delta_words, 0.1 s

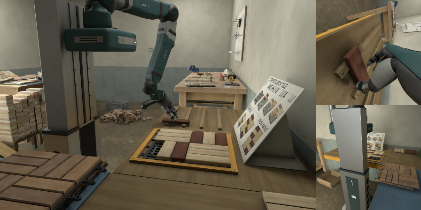R 93 330 1162, 58 81 -13, 22 0 98, 36, tips 15 12 124, 15 82 125, 6 44 75. Base. Camera 366, 0 22 98, 100 0 0

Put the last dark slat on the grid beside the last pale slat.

R down 8 tipaway 0 close 1t500500500i500500500m500500500
